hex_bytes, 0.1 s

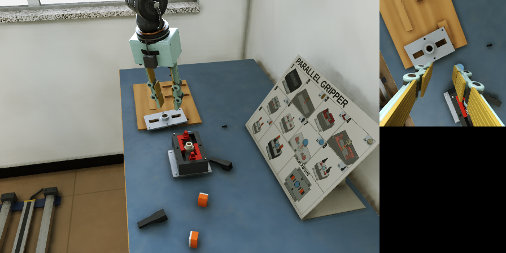R -64 571 894, 13 98 15, 94 -8 -32, 48. Camera 710, 1 60 80, 100 -1 0

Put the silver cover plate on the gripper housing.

8B37758AF8398036BCBAB
